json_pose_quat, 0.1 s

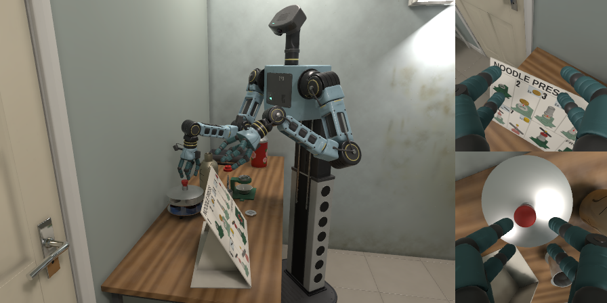R 508 -126 189, 7 -7 -100, -80 -61 -1, 39, tips 18 -28 131, 19 28 131, -19 28 132, -19 -28 131. L 501 282 379, 82 0 -57, 0 -100 0, 67, tips 19 42 131, 19 -42 131, -19 -42 131, -19 42 131. Base. Camera 901 1163 684, -40 -87 -28, -91 42 -1
{"right": {"position": [0.508, -0.126, 0.189], "rotation": [0.018, 0.895, -0.444, 0.046], "gripper": 0.039, "thumb": [0.018, -0.028, 0.131], "index": [0.019, 0.028, 0.131], "middle": [-0.019, 0.028, 0.132], "ring": [-0.019, -0.028, 0.131]}, "left": {"position": [0.501, 0.282, 0.379], "rotation": [0.000, -0.887, -0.002, -0.461], "gripper": 0.067, "thumb": [0.019, 0.042, 0.131], "index": [0.019, -0.042, 0.131], "middle": [-0.019, -0.042, 0.131], "ring": [-0.019, 0.042, 0.131]}, "base": [0.000, 0.000, 0.000]}

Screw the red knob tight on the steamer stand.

{"right": {"position": [0.478, -0.111, 0.202], "rotation": [0.038, 0.927, -0.359, 0.104], "gripper": 0.040, "middle": [-0.019, 0.028, 0.131]}, "left": {"thumb": [0.019, 0.041, 0.131]}}
